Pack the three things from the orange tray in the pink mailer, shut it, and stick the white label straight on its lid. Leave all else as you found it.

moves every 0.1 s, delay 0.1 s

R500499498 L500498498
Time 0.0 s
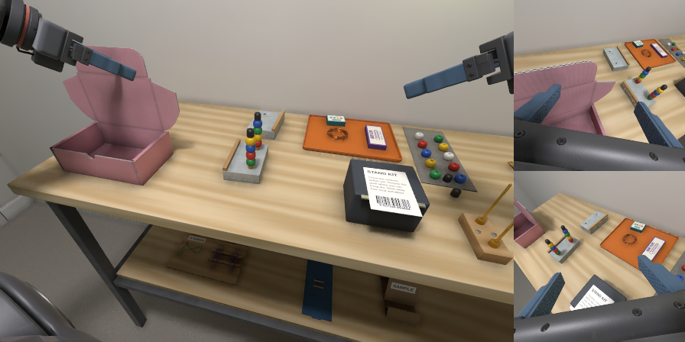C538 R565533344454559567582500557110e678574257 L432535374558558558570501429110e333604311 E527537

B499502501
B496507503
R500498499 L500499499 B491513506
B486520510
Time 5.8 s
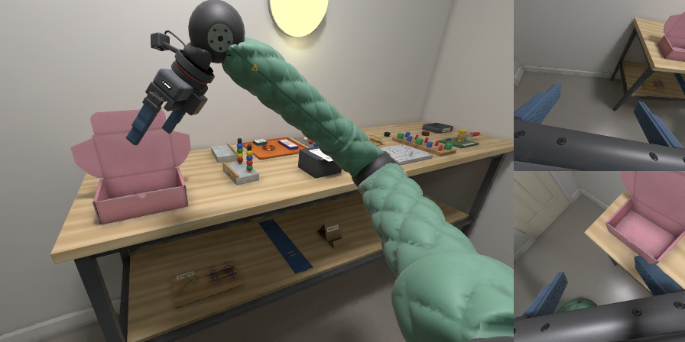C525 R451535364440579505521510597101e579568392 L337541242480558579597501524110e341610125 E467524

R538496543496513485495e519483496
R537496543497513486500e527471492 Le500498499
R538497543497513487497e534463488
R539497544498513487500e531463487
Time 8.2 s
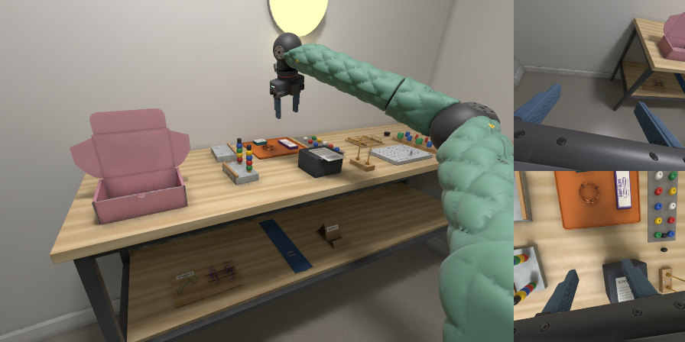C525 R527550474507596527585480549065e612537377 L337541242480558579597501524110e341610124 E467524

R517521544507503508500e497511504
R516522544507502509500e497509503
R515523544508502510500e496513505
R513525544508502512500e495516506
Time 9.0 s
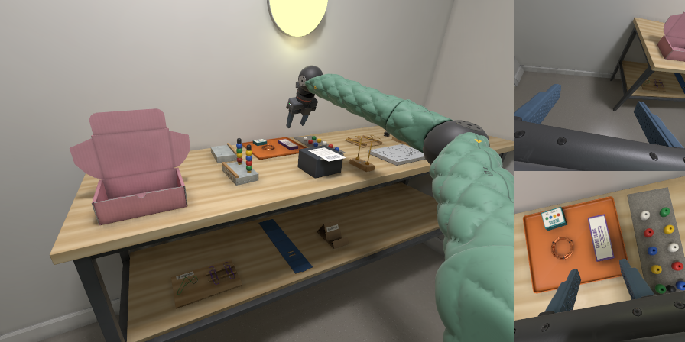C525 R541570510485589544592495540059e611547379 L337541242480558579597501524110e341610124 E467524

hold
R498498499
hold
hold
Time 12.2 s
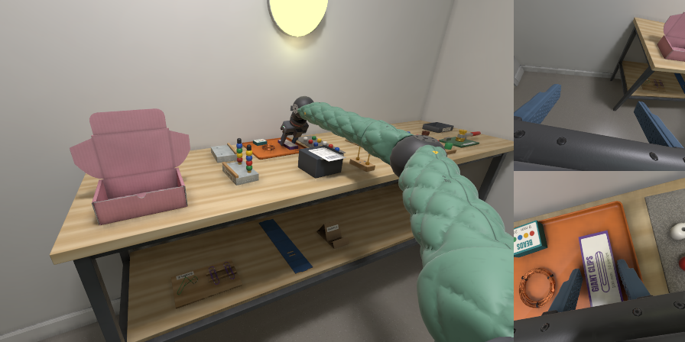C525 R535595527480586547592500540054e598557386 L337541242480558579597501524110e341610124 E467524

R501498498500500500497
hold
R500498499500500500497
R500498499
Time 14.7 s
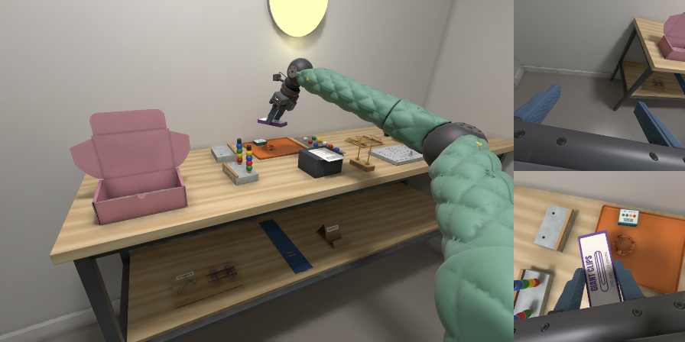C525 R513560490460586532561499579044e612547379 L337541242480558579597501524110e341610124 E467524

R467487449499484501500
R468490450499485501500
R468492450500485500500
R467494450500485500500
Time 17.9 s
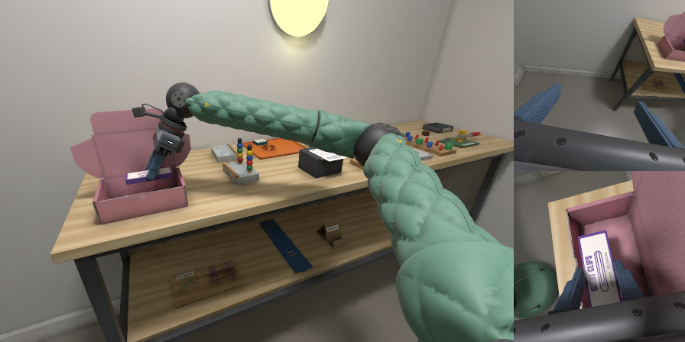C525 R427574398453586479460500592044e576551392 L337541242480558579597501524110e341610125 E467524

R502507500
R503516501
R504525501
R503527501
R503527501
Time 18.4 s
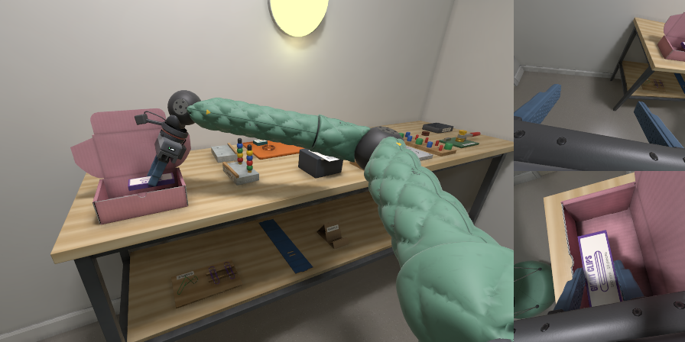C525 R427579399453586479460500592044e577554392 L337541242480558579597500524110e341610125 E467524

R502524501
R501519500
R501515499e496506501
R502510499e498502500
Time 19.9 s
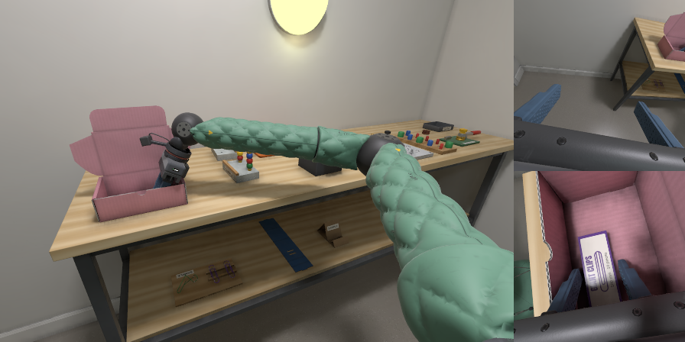C525 R428593399453586479460500592055e578558392 L337539242480558579597500524110e340608125 E467524

hold
R501487500e496494501
R501474500e494486501
R501461499
R505459499500501500500
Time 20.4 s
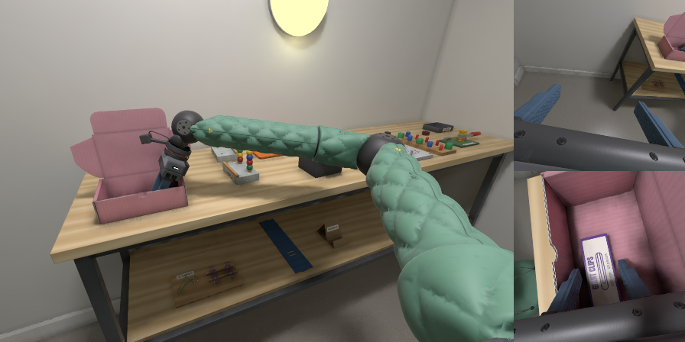C525 R428592399453586479460500592055e578556392 L337541242480558579597500524110e341609124 E467524

R517455501500506501500
R531458505500511501504
R541463512500514501500
R543467520500516501506
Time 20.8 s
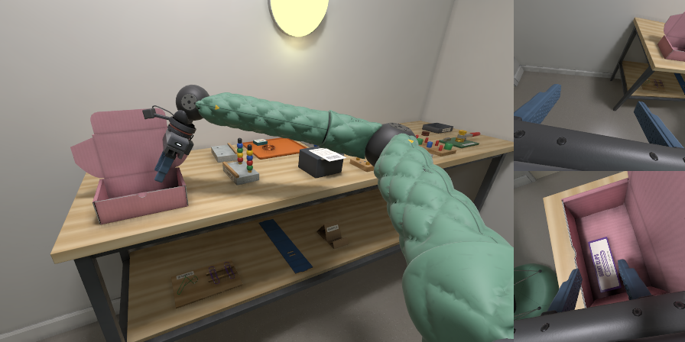C525 R434574399451586483467500595055e585550390 L338541242480558579597500524110e341610125 E467524

R542472529500516501500e532490488
R541475536500516501500
R538479541500516500500
R537483543501516500504
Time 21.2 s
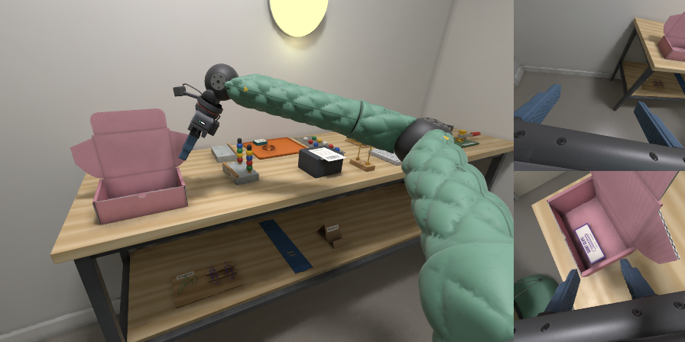C525 R449563409448585493486499599061e599546385 L337541242480558579597501524110e341610125 E467524

R535486546501516501500
R534488547501516501500e512497494
R533490549500516501500e509495495
R533491551500515501504
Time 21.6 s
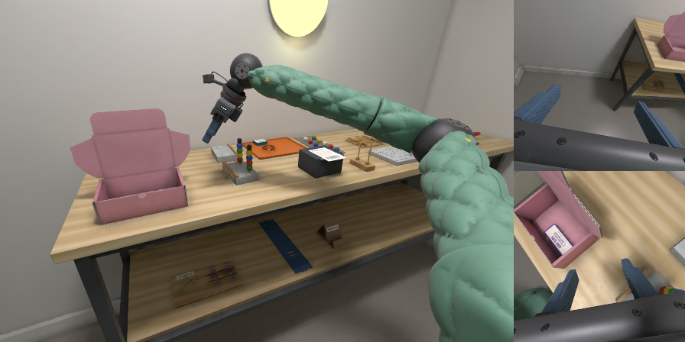C525 R465556429447584507512499599065e607546381 L337541242480558579597501524110e341610125 E467524

R532494552501515501500
R530496552501516500500
R528498551501516500500
R528500553501516501504
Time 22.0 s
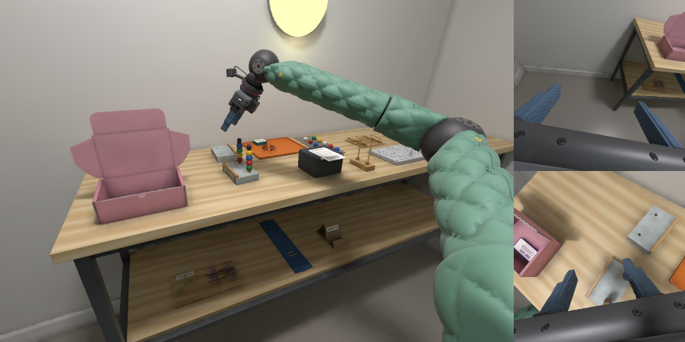C525 R477554450449584519533499594069e610545380 L337541242480558579597501524110e341610125 E467524

R527502553501515501500e492499504
R527505553501515501500e490497505
R525507552501515500500
R524509552501515500500
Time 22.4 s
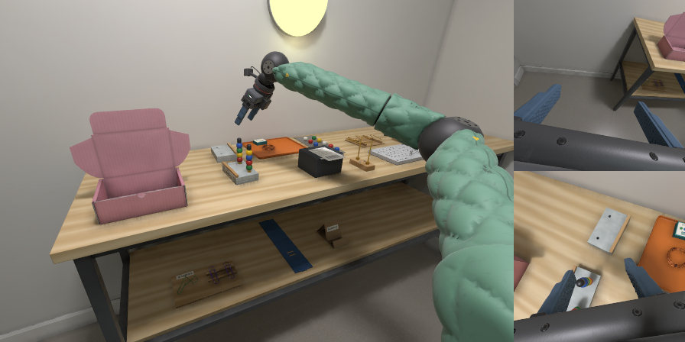C525 R489555473453583530553499585073e609545380 L337541242480558579597501524110e341610124 E467524

R523512552501515501500
R523514552501514501503
R522518552501515500500
R520521551501515500500
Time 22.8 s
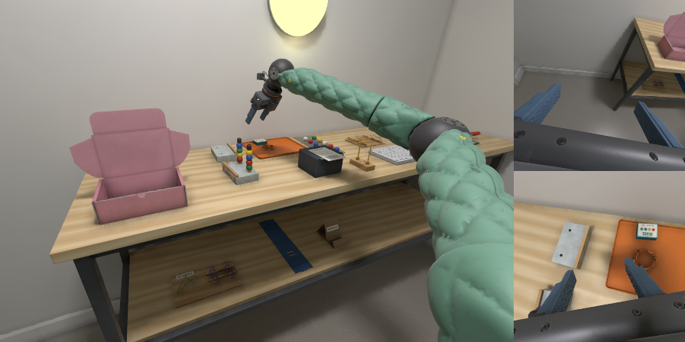C525 R497559492459583538568500574073e604546383 L337541242480558579597501524110e341610124 E467524

R518525548501515501500
R517528546501514501500e471505512
R514528540501513500500
R510522530501510500500
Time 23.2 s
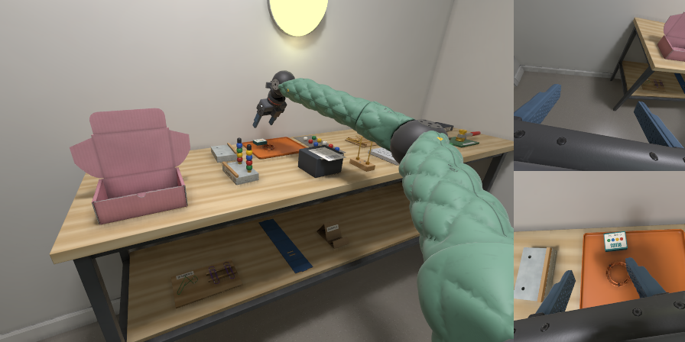C525 R506571515468582547583500556076e594548387 L337541242480558579597501524110e341610124 E467524

R506515517501506500500
R502504505
hold
hold
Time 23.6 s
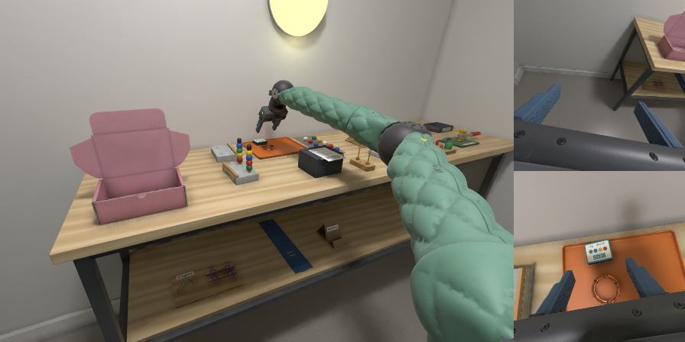C525 R509578523473582550588500548076e590549388 L337541242480558579597501524110e341610124 E467524

R500499499
hold
R499499500
hold
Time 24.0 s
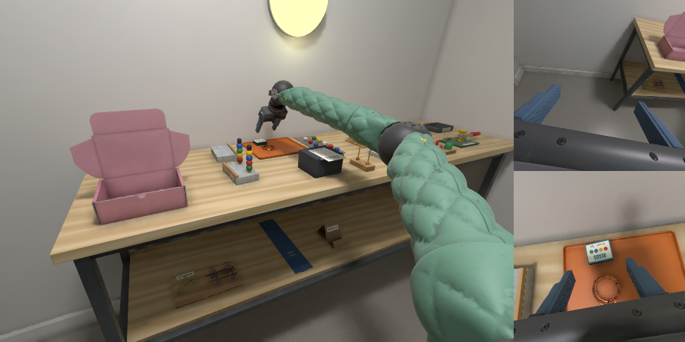C525 R509578523473582550588500548076e589550388 L337541242480558579597501524110e341610124 E467524

R499498499
hold
hold
R498506503
R495514508
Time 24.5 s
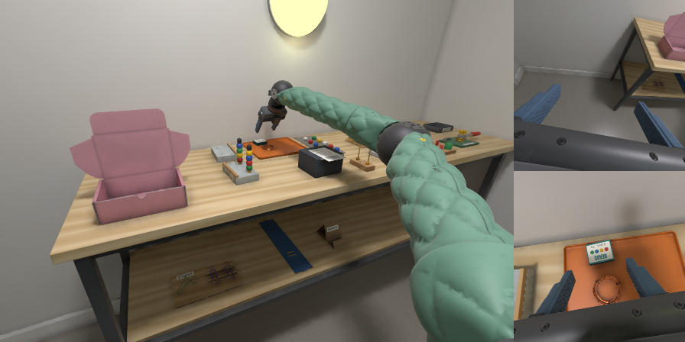C525 R509578524473582550588500548076e589549389 L337541242480558579597501524110e341610124 E467524

R492522512
R493523514
R493522513
R494518511
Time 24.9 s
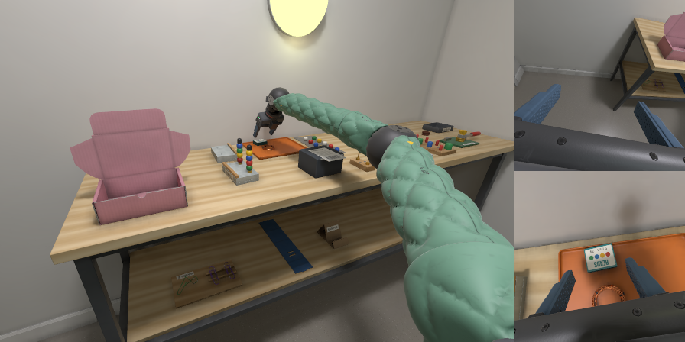C525 R506585528473582550588500548076e582553391 L337541242480558579597501524110e341610124 E467524

R495515509
R496511507
R498509505
R498507504
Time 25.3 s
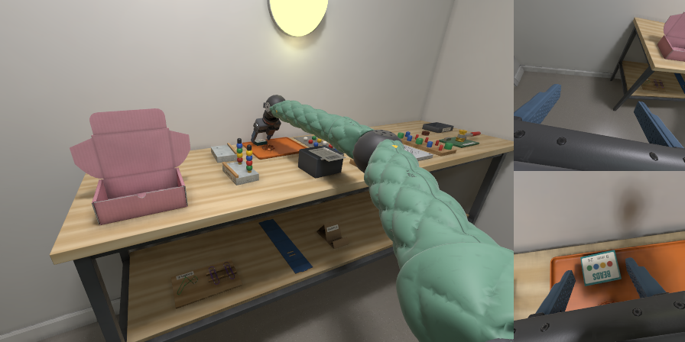C525 R504593533472582550588500548076e576556392 L337541242480558579597501524110e341610124 E467524

hold
hold
R501498499
R501498499500500500497
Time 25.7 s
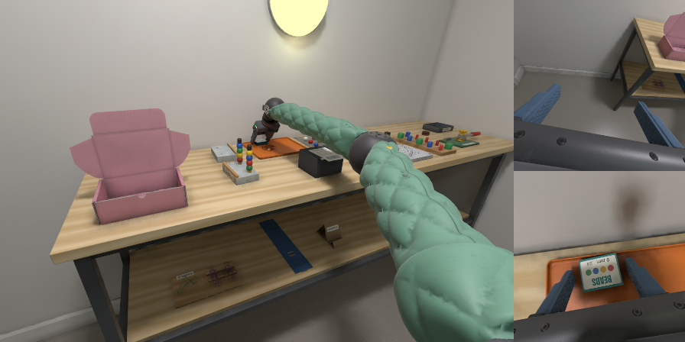C525 R503595534473582550588500548076e574557393 L337541242480558579597501524110e341610124 E467524

hold
R501498499500500500497
hold
R501498499500500500497
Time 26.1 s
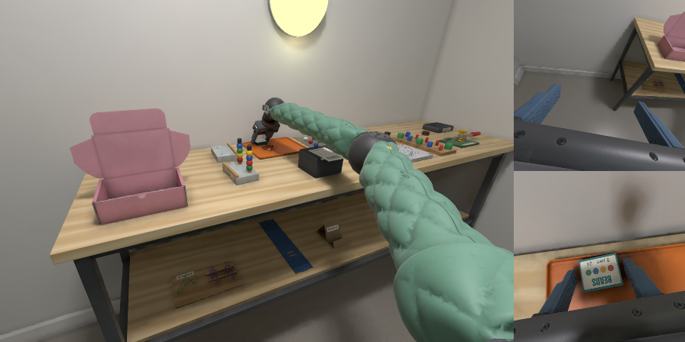C525 R503595534473582550588500548070e574557393 L337541242480558579597501524110e341610124 E467524

hold
R500499499500500500497
hold
R501499499500500500497
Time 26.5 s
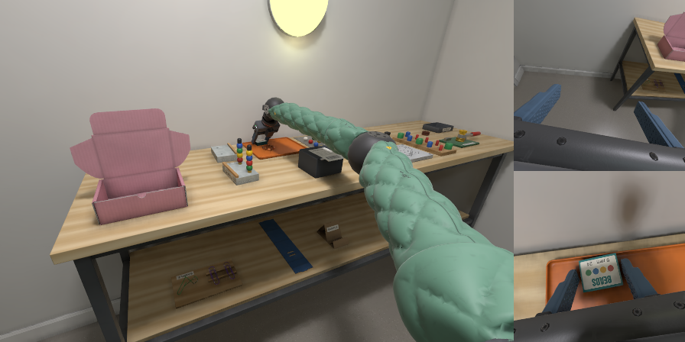C525 R503595534473582550587500548064e573557393 L337541242480558579597501524110e341610124 E467524

hold
R501498498500500500497
hold
R501498499501500501497
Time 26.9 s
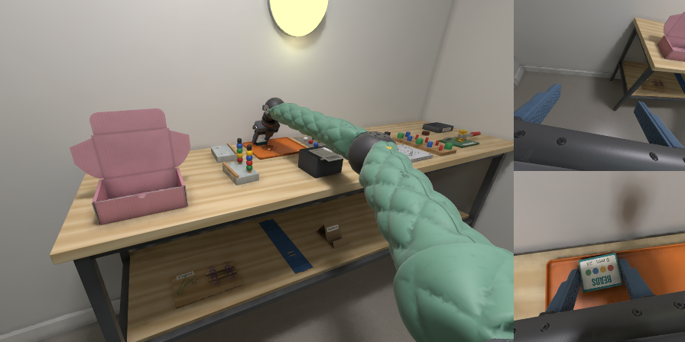C525 R503595534473582550587500548058e573557393 L337541242480558579597501524110e341610124 E467524

hold
R501499499500500500497
hold
R500498499500500500497
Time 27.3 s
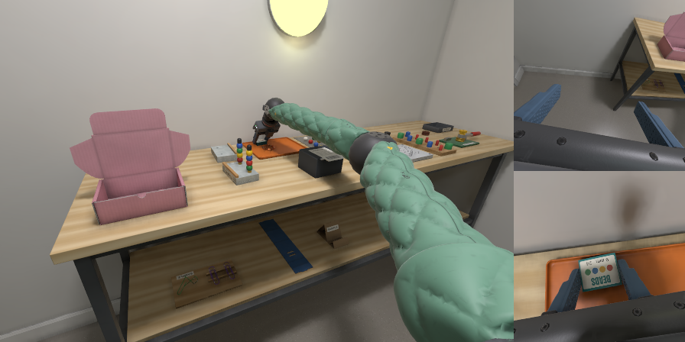C525 R503595534472582550587500548054e574557393 L337541242480558579597501524110e341610124 E467524

R501498499500500500497
R501498499500500500497
R501498499500500500497
R500499499500500500497
R500492498500500500497
R500481498
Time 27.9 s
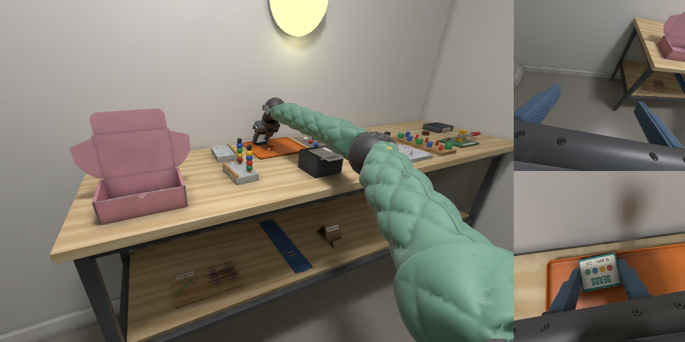C525 R503595534472582550587500548054e574557393 L337541242480558579597501524110e341610124 E467524

R500467492500501500500
R499457482
R498453472
R495454465500501500500
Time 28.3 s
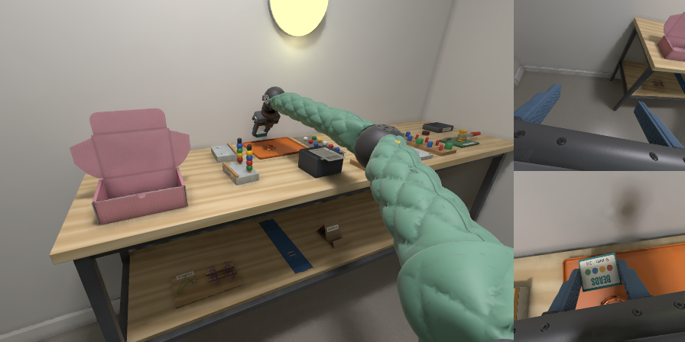C525 R503585531473582550588500548054e577552392 L337541242480558579597501524110e341610124 E467524

R492459461
R489463458500501500500e520484492
R487466455
R487469453
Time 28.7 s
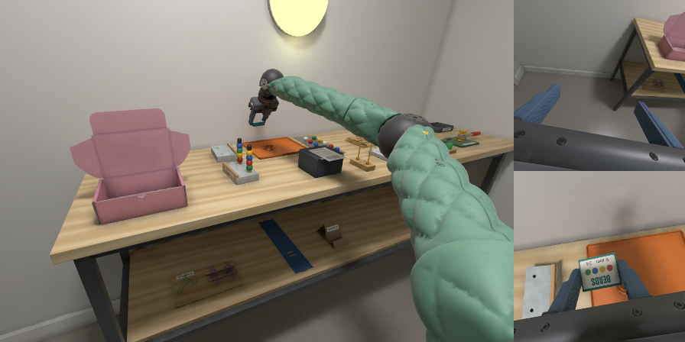C525 R499567516474582551589499546054e588545388 L337541242480558579597501524110e341610124 E467524

R485472453499501501500
R484474452
R483477451
R482479451500501500500
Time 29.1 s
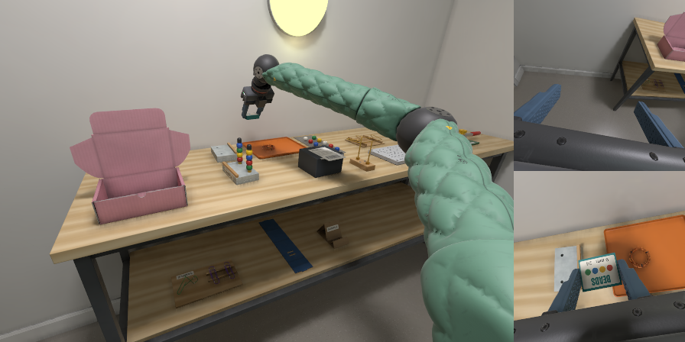C525 R492555494474582551589500545054e597540385 L337541242480558579597501524110e341610124 E467524

R481482450e504491497
R479484449e503490497
R479485448499500500500
R477487449499501500500
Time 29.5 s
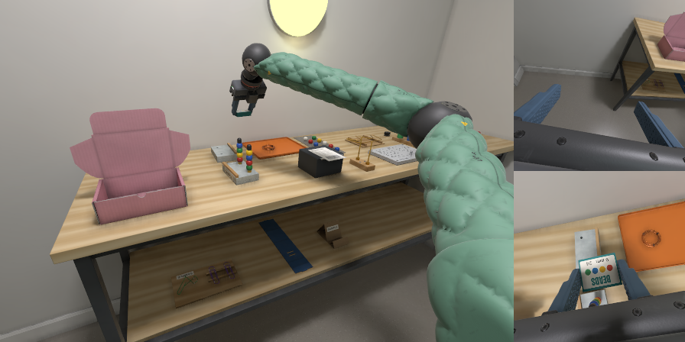C525 R484548474475582552590500544054e602537382 L337541242480558579597501524110e341610124 E467524

R476490449
R475493450
R474496450e490491502
R473498450499501500500
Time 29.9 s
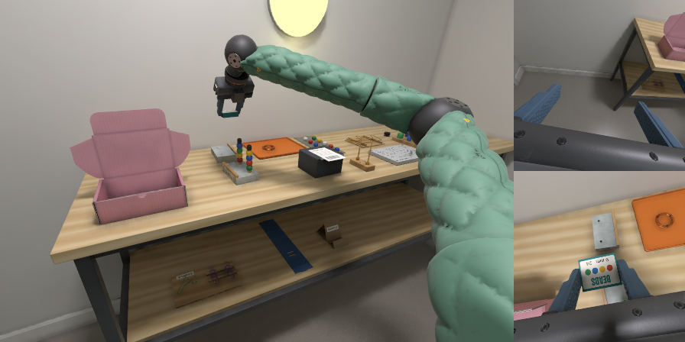C525 R474544454476582552590500543054e601535382 L337541242480558579597501524110e341610125 E467524

R472500451
R471503453
R469507456500500500500
R468511458e474494508
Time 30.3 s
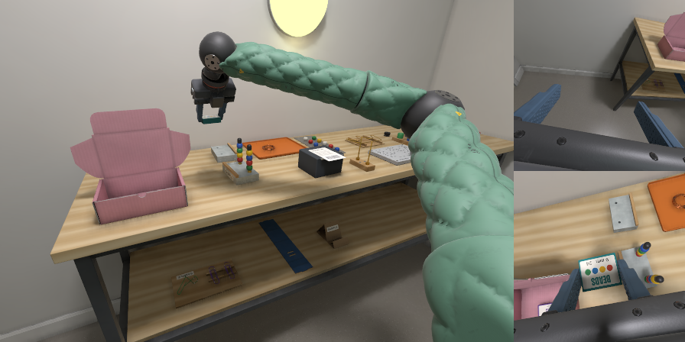C525 R462545434476582552591500542054e596531383 L337541242480558579597500524110e341610125 E467524

R466515460500501500500e472493508
R465518463
R464523468
R463528473
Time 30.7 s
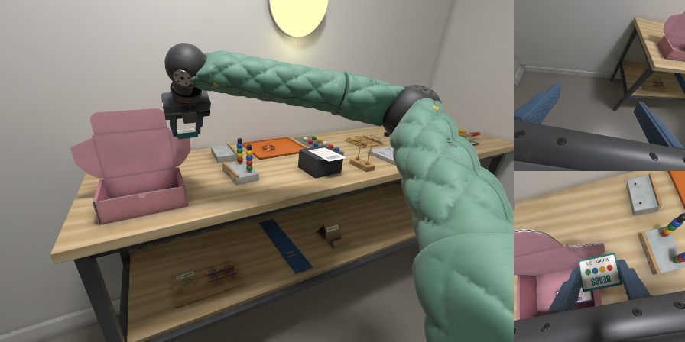C525 R447552418477582553591499541054e586529386 L337541242480558579597500524110e341610125 E467524

R463532478
R462536484e460508510
R466535491500501501500e462508508
R471532496
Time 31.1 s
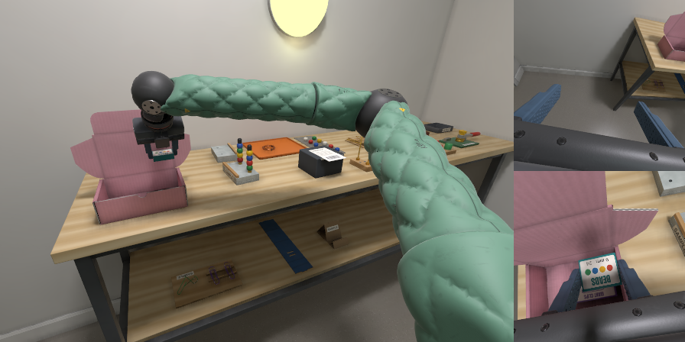C525 R432566410477582552591499541054e572531390 L337541242480558579597501524110e341610125 E467524

R481522499
R492510499
R500501500
hold
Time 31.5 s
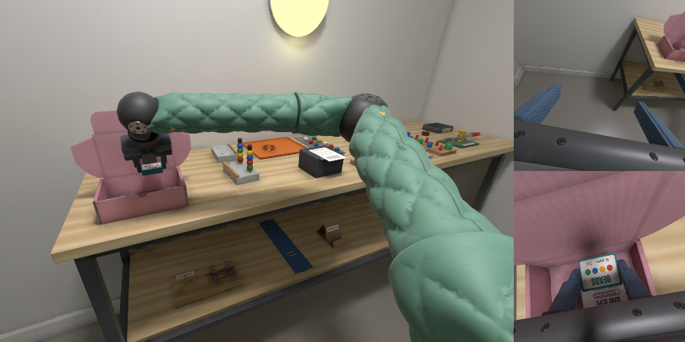C525 R425574409477582553592500540054e563534392 L338541242480558579597500524110e341609125 E467524

hold
hold
hold
R502497500
R503497500
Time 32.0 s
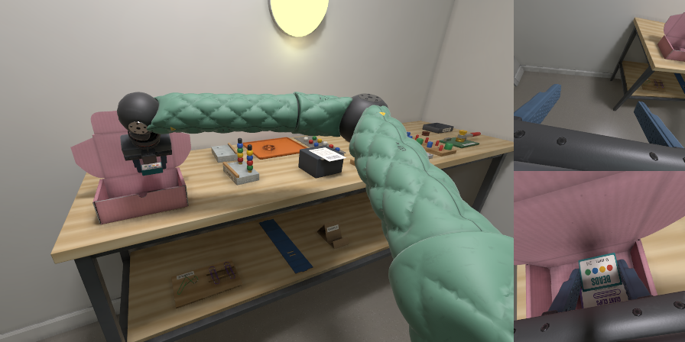C525 R425574410477582553592500540054e563534392 L338541242480558579597500524110e341610125 E467524

hold
hold
hold
R500507503
R499516505
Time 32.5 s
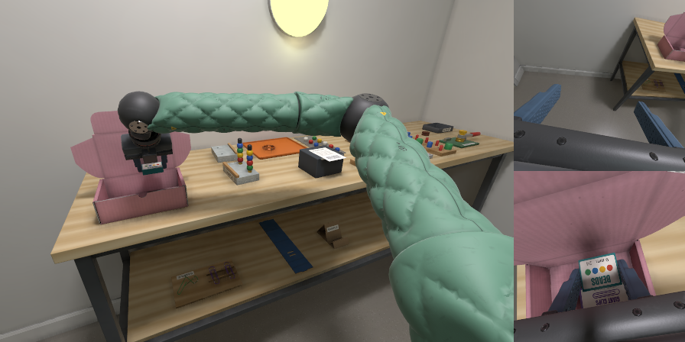C525 R425574410477582553592500540054e564534392 L338541242480558579597501524110e341610125 E467524

R498524508
R498526508500501500500
R499527505e493512503
R500525501
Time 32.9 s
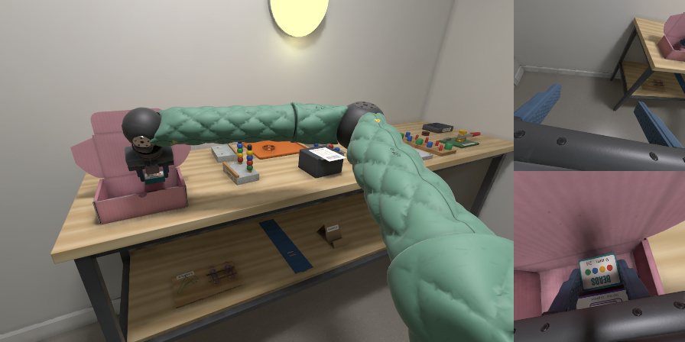C525 R424585413478582553592500539054e562539393 L338541242480558579597501524110e341610125 E467524

R501520499
R502516499
R502511500
R502508500500500500511
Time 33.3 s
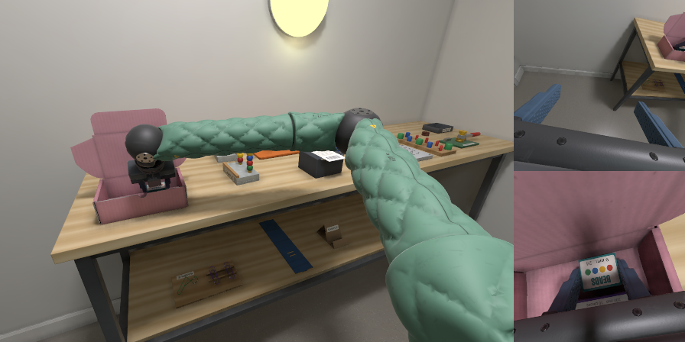C525 R424593413478582553592500539054e562543394 L338541242480558579597501524110e341610125 E467524

R501504500
hold
hold
hold
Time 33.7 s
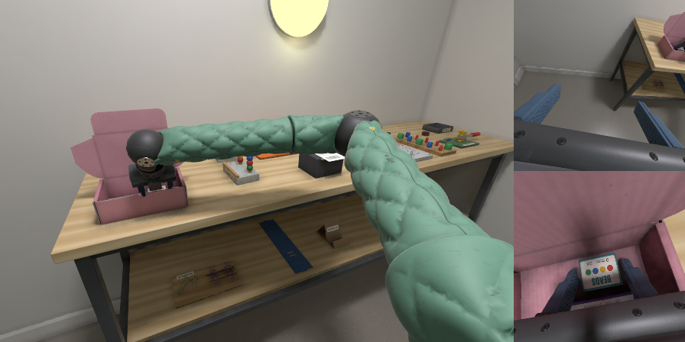C525 R424595413478582553592500539065e562544394 L338541242480558579597500524110e341610125 E467524

hold
R502487499
R502475498
R502463497e499484498
R505459497e500482497
